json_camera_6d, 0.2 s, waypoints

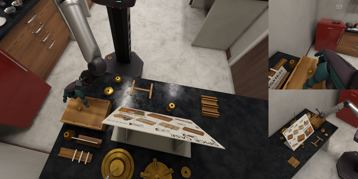R -288 67 591, -12 85 51, -98 -19 8, 72, tips 15 -12 123, 15 106 124, 7 44 74, -10 40 66, -21 39 60. Base. Camera 699, 0 -45 -90
{"arm": {"position": [-0.288, 0.067, 0.591], "rotation": [-0.168, 0.492, -0.854, -0.978, -0.190, 0.083], "gripper": 0.072, "thumb": [0.015, -0.012, 0.123], "index": [0.015, 0.106, 0.124], "middle": [0.007, 0.044, 0.074], "ring": [-0.010, 0.040, 0.066], "little": [-0.021, 0.039, 0.060]}, "base": [0.000, 0.000, 0.000]}

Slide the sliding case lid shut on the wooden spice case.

{"arm": {"position": [-0.273, -0.033, 0.561], "rotation": [-0.181, 0.495, -0.850, -0.976, -0.194, 0.095], "gripper": 0.072, "thumb": [0.015, -0.011, 0.123], "index": [0.015, 0.105, 0.124], "middle": [0.007, 0.044, 0.074], "ring": [-0.010, 0.041, 0.066], "little": [-0.022, 0.039, 0.059]}, "base": [0.000, 0.000, 0.000]}
